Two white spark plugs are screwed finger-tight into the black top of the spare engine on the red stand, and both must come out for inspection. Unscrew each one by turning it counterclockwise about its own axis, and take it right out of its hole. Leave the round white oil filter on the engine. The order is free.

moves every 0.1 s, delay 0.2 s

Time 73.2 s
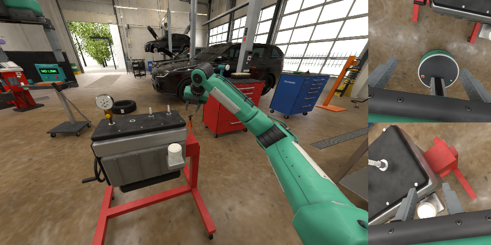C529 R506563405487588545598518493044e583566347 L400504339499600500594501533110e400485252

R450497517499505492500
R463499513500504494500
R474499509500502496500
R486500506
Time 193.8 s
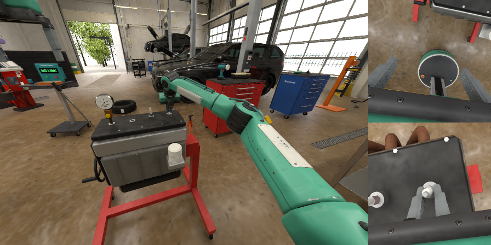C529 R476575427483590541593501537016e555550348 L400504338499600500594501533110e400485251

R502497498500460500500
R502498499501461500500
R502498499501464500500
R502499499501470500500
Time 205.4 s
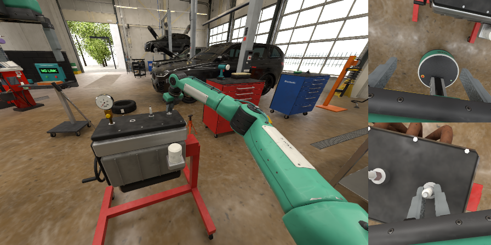C529 R476574427467590530568500573016e559552349 L400504338500600500594501533110e400485251

R502499499500469500500
R502499499501477500500
R502499499501486500500
R503499499500494500521
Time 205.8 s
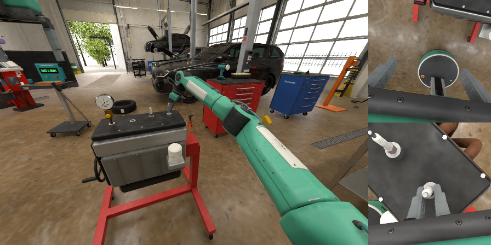C529 R476574427457590509522501598016e550553349 L400504338499600500594501533110e400485252

R503499499500500500500
R502499499500505500500e503499499
R502499498500515499500e516500501
R502497498500526499500
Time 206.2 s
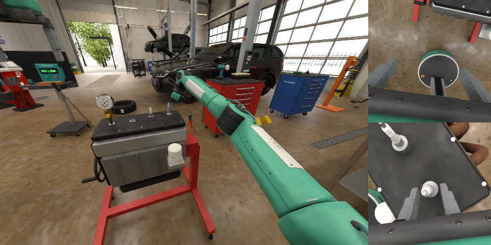C529 R476574427456590504509500600037e546551348 L400504338499600500594501533110e400485252

R502497497500538500500
R501498497500547500500
R500498497500552500500
R499498498500554500500e492488497
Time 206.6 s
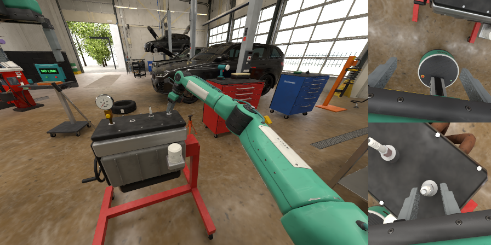C529 R476574427461590519544500590037e556552349 L400504338499600500594501533110e400485252

R498499498500555500500
R498499498500555500500
R499499499500554500500
R500500500500551500500
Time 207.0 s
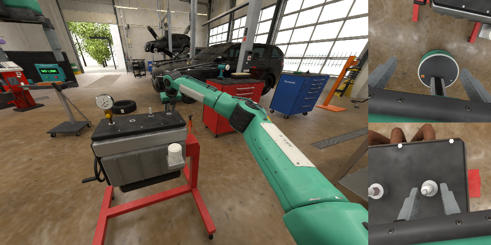C529 R476574427486590541595500532037e555547348 L400503338499600500594501533110e400485252

R500501500500543499500
R501501500500533499463
R502500499501521500500
R502500499501510500500
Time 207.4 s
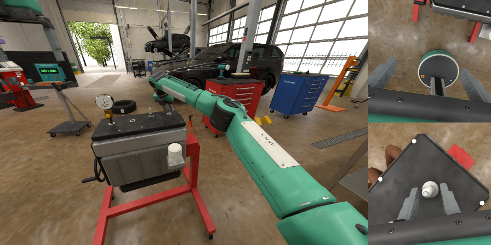C529 R476574427517590540592500461037e534545345 L400503338499600500594501533110e400485252

hold
R501499499500497500500
R501499498500489500500e514497505
R501498498500482500500
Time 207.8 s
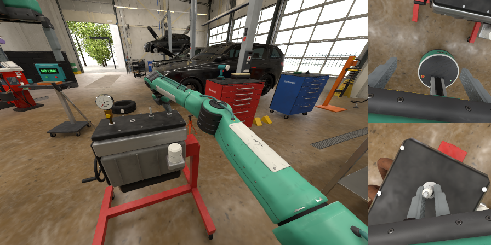C529 R476574427525590536583500444016e526545342 L400503338499600500594501533110e400485252

R501498498500473500500
R501497497500466500500
R501497497500462500500
R501497497500460500500
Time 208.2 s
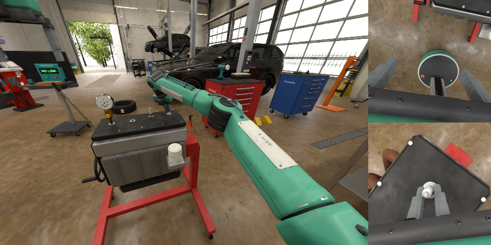C529 R476574427515590541594500466016e537544345 L400504338500600500594501533110e400485252

R502497497500460500500e528508505
R502497497500460500500
R502497498500459500500
R502497498500459500500
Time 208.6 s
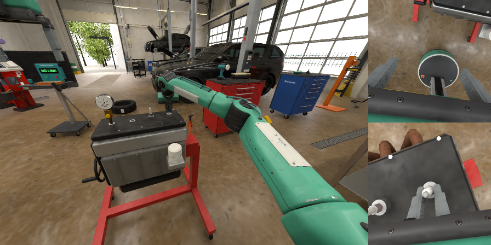C529 R476574427490590543597500523016e553548348 L400504338499600500594501533110e400485251

R502497498500460499500e500506500
R502497498500460499500
R502497499500461500500
R502498499500463500500
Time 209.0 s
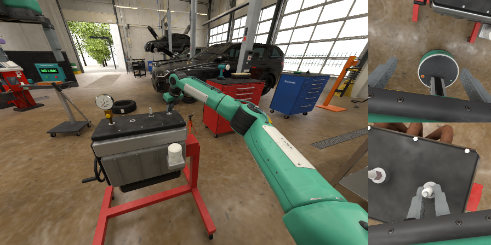C529 R476574427467590530568500574016e558551349 L400504338499600500594501533110e400485251

R502498499501470500500
R502499499501478500500
R502499499501487500500
R502499499500493500500
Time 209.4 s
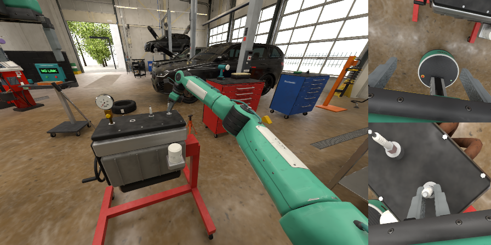C529 R476574427457590509521501598016e550552348 L400504338499600500594501533110e400485252

hold
hold
hold
R502499499500503500521
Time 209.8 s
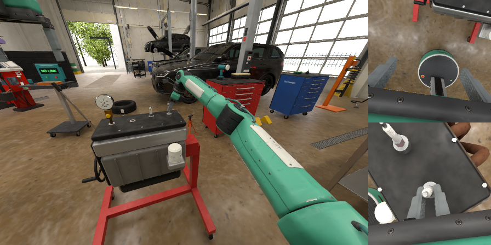C529 R476574427456590503508500600016e545550348 L400504338499600500594501533110e400485252

R502499499501507500500
R503498499501516500500
R503498498500526500500e526501502
R502497497499538500500
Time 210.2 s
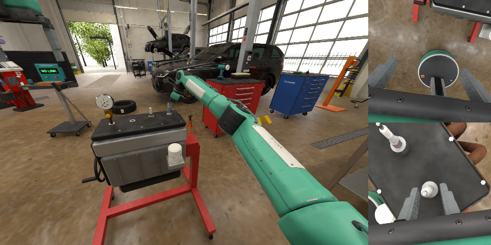C529 R476574427457590507515500599037e547551348 L400504338499600500594501533110e400485252

R501497496500547500500
R499498497500552500500
R499498498500554500500
R498499498500554500500
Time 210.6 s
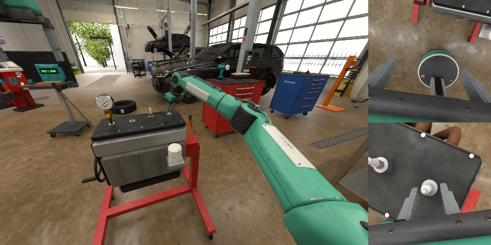C529 R476574427468590530568499574037e558551349 L400504338499600500594501533110e400485252

R498499498500555500500e464488495
R499499499500554500500
R499500500500551500500
R500501500500543500500
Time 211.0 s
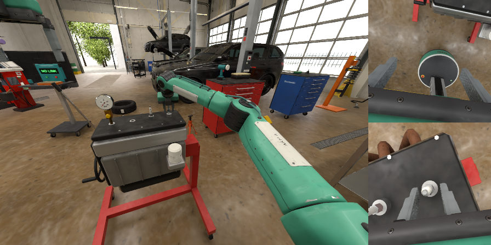C529 R476574427499590544600500503037e551546348 L400504338499600500594501533110e400485252

R501501500500534500463
R502500499501521500500
R502500498501510500500
R501499498500502500500
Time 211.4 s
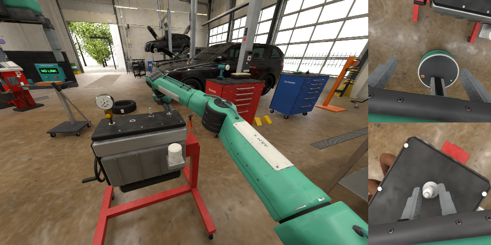C529 R476574427523590537585500447019e530544343 L400504338499600500594501533110e400485252

R501499498500496500500
R501499498500489500500e512499505
R501498498500482500500
R501498497500473500500
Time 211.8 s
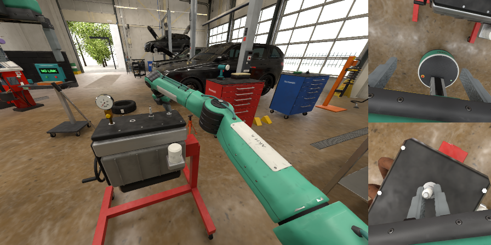C529 R476574427523590537585500447016e527544342 L400504338499600500594501533110e400485252

R501497497500466500500
R501497497500462500500e538504507
R501497497500460500500
R501497497499460500500
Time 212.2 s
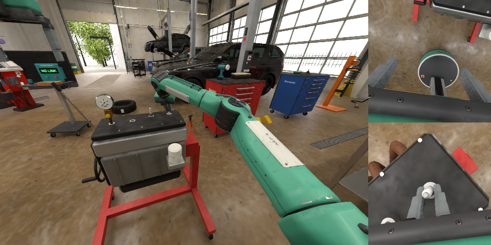C529 R476574427506590544599500486016e542545346 L400504338499600499594501533110e400485251

R502497497499460500500
R502497497500459500500
R502497497500459500500e508508502
R503497497500459500500
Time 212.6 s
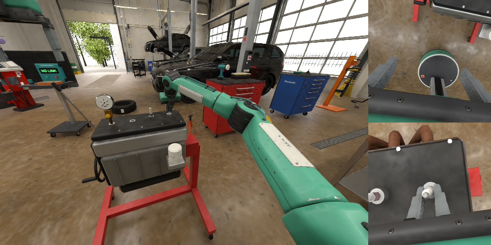C529 R476574427480590539590501543016e555548348 L400504338499600500594501533110e400485251

R503497498501460499500
R503497498501461500500
R503498498500463500500
R502498499500470500500
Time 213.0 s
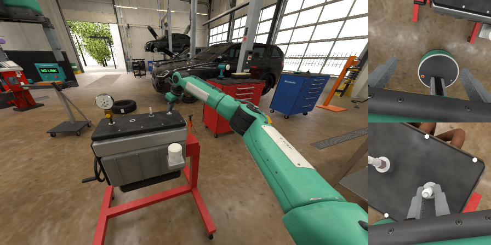C529 R476574427462590522550500587016e558552349 L400504338499600500594501533110e400485251

R502499499501478500500
R502499499501486500500
R503499499500493500521
R503499499500500500500
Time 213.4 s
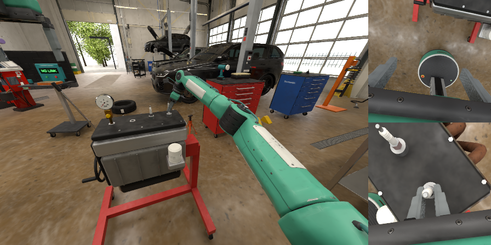C529 R475574427456590504510500599016e546551348 L400503338499600500594501533110e400485252

R502499499500506500500
R502499498500515499500e516501501
R502498498500526499500
R502497497501538500500
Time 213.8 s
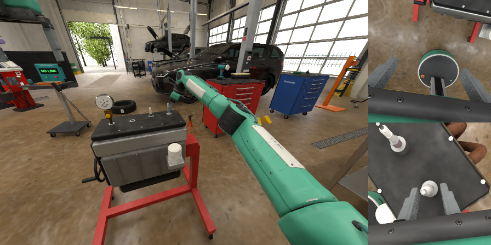C529 R476574427457590506515501599037e547551348 L400503338499600500594501533110e400485252

R501497497500547500500
R500498497500552500500
R499498498500554500500e490488498
R498499498500555500500
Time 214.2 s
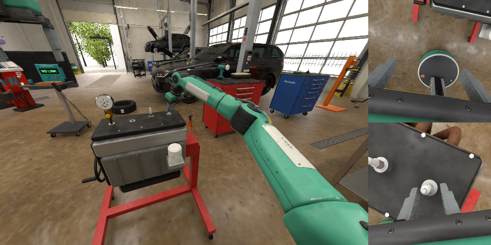C529 R476574427468590529568500574037e558551349 L400503338499600500594501533110e400485252

R498499498500555500500
R499500499500554500500e453489493
R500500500500551500500
R500499500501543500500
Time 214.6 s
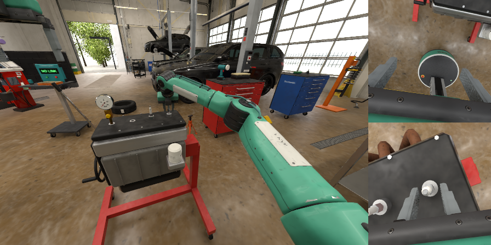C529 R476574427499590543600500503037e551546348 L400504338499600500594501533110e400485252

R500501499500533500463
R502501499500521500500
R502501499500510500500
hold
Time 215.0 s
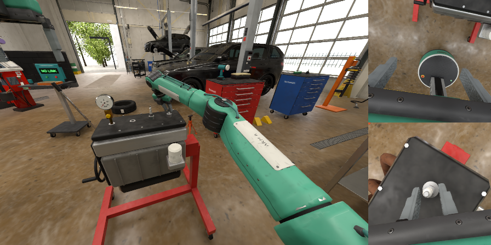C529 R476574427523590537585500448020e530544343 L400504338499600500594501533110e400485252

R502500499500497500500
R501499499500489500500
R501499498500482500500
R501498498501473500500e535501510
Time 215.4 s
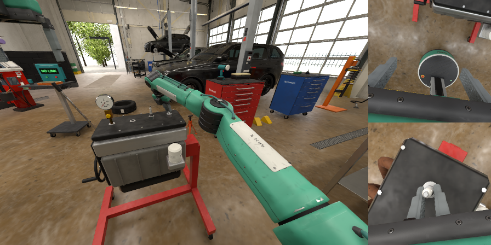C529 R476574427523590537584500446016e527544342 L400504338500600500594501533110e400485252

R501498498500466500500
R501498498500462500500
R501498498500460500500e533507506
R502498498500460500500
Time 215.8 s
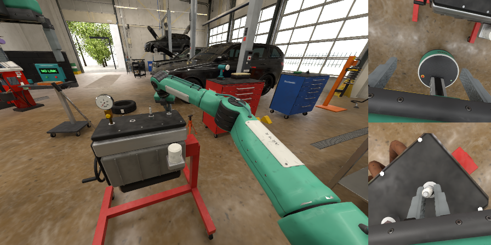C529 R476574427506590543599500486016e542544346 L400504338499600500594501533110e400485252

R502498498500460500500
R502498498500459500500
R502498498500459499500e508508501
R502498498500460499500
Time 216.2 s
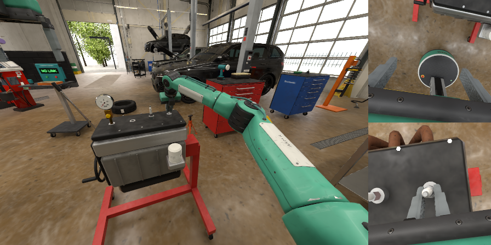C529 R476574427480590539590501544016e556548348 L400504338500600500594501533110e400485252

R502498498500460500500
R502498499500461500500
R502498499501463500500
R502499499501470500500
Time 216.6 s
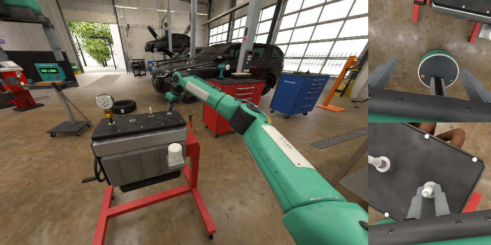C529 R476574427462590521550501587016e558551349 L400503338499600500594501533110e400485252

R501499499501478500500
R502500499501486500500
R502500499500493500500
hold
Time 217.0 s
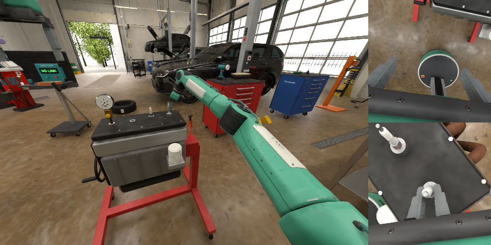C529 R476574427456590505512500599016e548551348 L400503338499600500594501533110e400485252

hold
hold
R502500499500502500521
R502499499500506500500
R503498499500516500500e518502502
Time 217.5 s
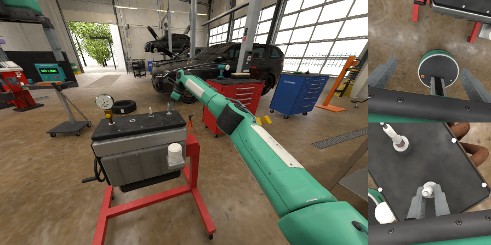C529 R476574427456590503508500600016e545550348 L400503338499600500594501533110e400485252

R502497497500526500500
R502497497500538500500
R501497497500547499500
R499498497500552500500e505490499
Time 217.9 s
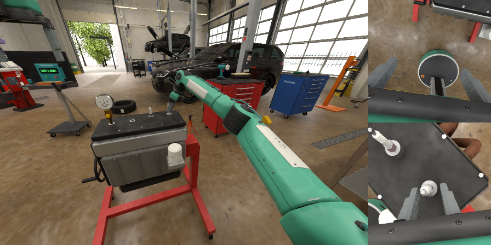C529 R476574427458590513530500595037e553551349 L400504338499600500594501533110e400485252

R498499497500554500500
R498499498500555500500
R499499498500555500500
R499499499500554500500e452488493
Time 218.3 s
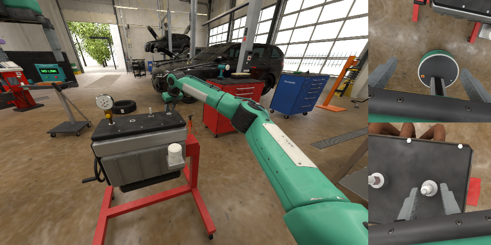C529 R476574427478590538586500551037e557548349 L400504338499600500594501533110e400485252

R499500500500551500500
R500500500500543500500
R501502500500534500463
R502501499500521500500
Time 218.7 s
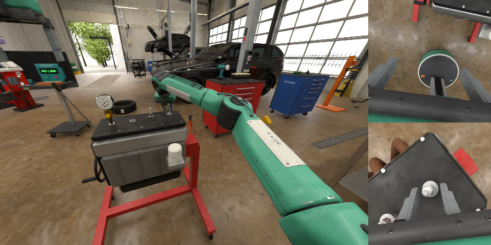C529 R476574427514590541595500468037e535543344 L400504338499600500594501533110e400485252

R502500498500510499500
R501500498500502500500
R501499498500497500500
R501499498500489500500
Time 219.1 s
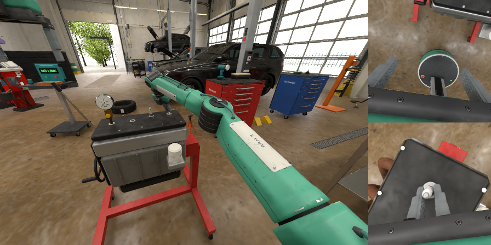C529 R476574427525590536583500444016e525543341 L400504338499600500594501533110e400485252

R501498498500482500500
R501498497500473500500e535500509
R501498497500466500500
R501497497500462500500
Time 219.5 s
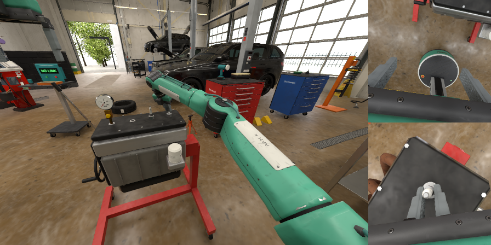C529 R476574427520590539590500456016e532544344 L400504338499600500594501533110e400485252

R501497497500460500500
R501497497500459500500e530509504
R502497497500460500500
R502497497500460500500
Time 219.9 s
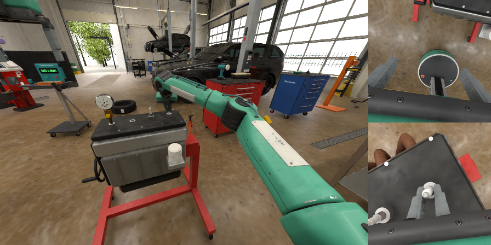C529 R476574427496590544600500508016e550545347 L400504338499600500594501533110e400485251

R502497497500459500500
R502497498500459500500e500507501
R503497498500460499500
R503498498500461499500
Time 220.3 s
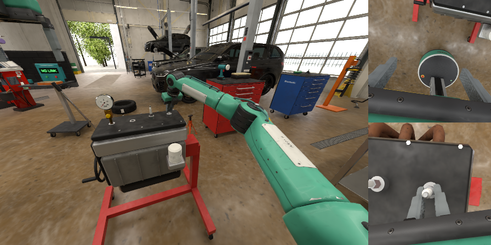C529 R476574427472590534578500563016e559550348 L400504338499600500594501533110e400485251

R503498499500463500500
R502499499501470500500
R502499499501478500500
R502499499500487500500
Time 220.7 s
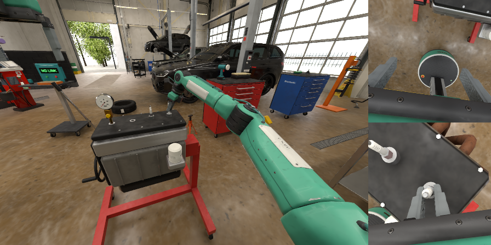C529 R476574427458590513531501595016e553551349 L400503338499600500594501533110e400485252

R503499499500494500521
R503499499500500500500
R503499499500505500500
R502498498500515500500
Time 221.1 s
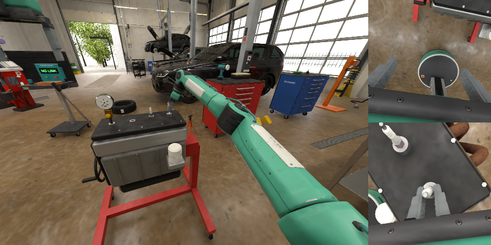C529 R475574427456590504509500600017e546550348 L400503338499600500594501533110e400485252

R502497498500526499500e525503501
R502497497500538499500
R501497497500547500500
R499498497500552500500e506490498
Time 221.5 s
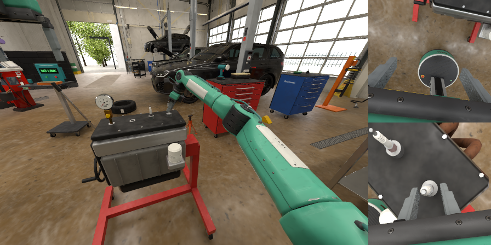C529 R476574427458590513530500595037e553551349 L400503338499600500594501533110e400485252

R499499498500554500500
R498499498500555500500
R499499498500555500500
R499500499500554500500e453489493
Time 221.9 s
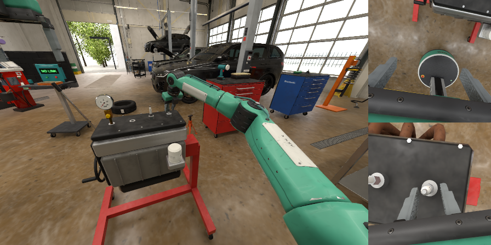C529 R476573427478590537586500551037e557547348 L400503338499600500594501533110e400485252

R499500500500551500500
R500500500501543500500
R501501499501533499463
R502501499500521500500
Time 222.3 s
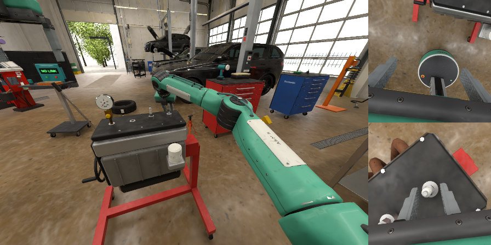C529 R476574427511590542597500475037e540543346 L400504338499600500594501533110e400485252

R502500499500510500500
R502500499500502500500
R501500499500497500500
R501499499500490500500
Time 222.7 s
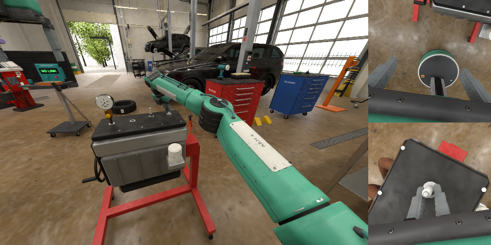C529 R476574427525590536583500444016e526543342 L400504338499600500594501533110e400485252

R501499498500482500500
R501498498500473500500e535501509
R501498498500466500500
R501498498500462500500
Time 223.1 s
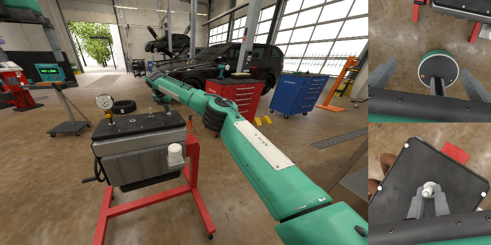C529 R476574427520590539590500456016e532543344 L400504338500600500594501533110e400485252

R501498498500460500500e534507506
R502498498500460500500
R502498498500459500500
R502497498500459500500e515509503
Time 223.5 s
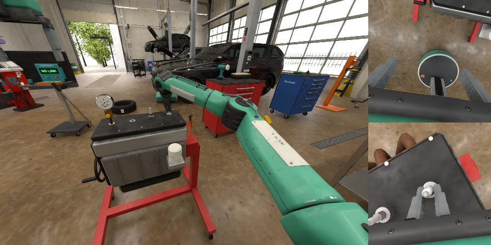C529 R476574427496590544600500508016e550545347 L400504338499600500594501533110e400485252

R502497498500460500500
R502497498500460500500
R502497498500460500500
R502498499501461500500
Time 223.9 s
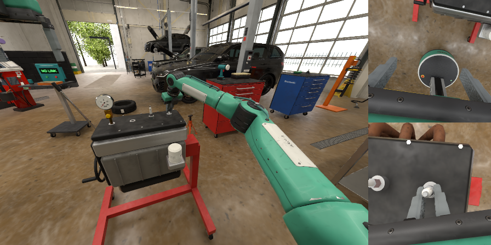C529 R476574427470590532573501568016e559550349 L400504338499600500594501533110e400485252

R502498499501463500500
R502499499501470500500
R501499499501478500500
R502500499501487500500
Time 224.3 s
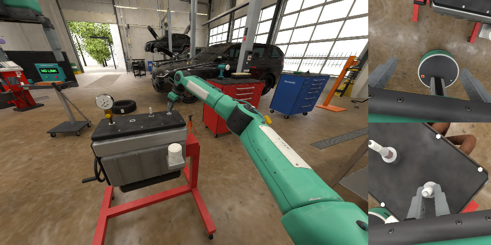C529 R476574427458590513531501595016e553552349 L400504338499600500594501533110e400485252

R502500499500493500500
hold
hold
hold
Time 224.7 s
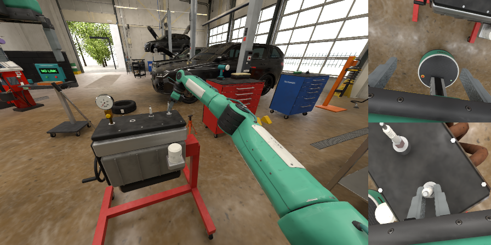C529 R476574427456590503508500600016e546550348 L400504338499600500594501533110e400485252

R502499499500503500521
R502499499500507500500
R503498499500516499500e516500501
R502497498500526499500
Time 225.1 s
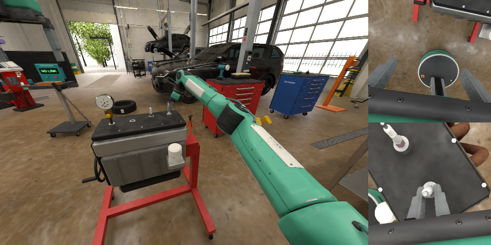C529 R476574427456590504509500600016e546550348 L400504338499600500594501533110e400485252

R502496497500538500500
R501497496500547500500
R500498497500552500500e507490498
R498499498500554500500 L500500499
